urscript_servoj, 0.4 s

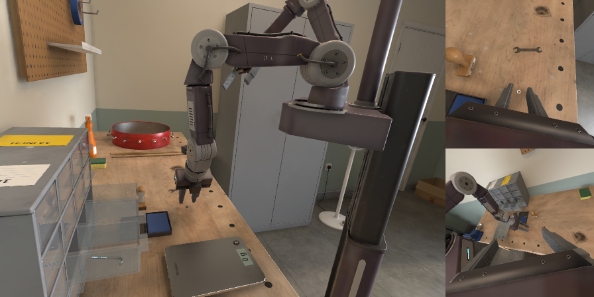R joints 10 19 119 57 63 69, 397 -50 433, 8 75 -66, 91 -33 -26, 110. L joints 25 82 104 120 33 -11, 421 220 37, 36 -35 -86, -69 -72 0, 34. Torso joints 923. Camera 6 883 467, 39 -87 -29, -90 -43 9
servoj([0.1829, 0.3286, 2.0722, 0.9963, 1.1028, 1.2101]) # right
rq_move(0) # right
servoj([0.4369, 1.4290, 1.8229, 2.0959, 0.5740, -0.1865]) # left
rq_move(176) # left
set_torso([0.923])

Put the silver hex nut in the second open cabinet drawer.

servoj([0.1826, 0.3297, 2.0714, 0.9963, 1.1034, 1.2102]) # right
servoj([0.4314, 1.4462, 1.8118, 2.1147, 0.5781, -0.1987]) # left
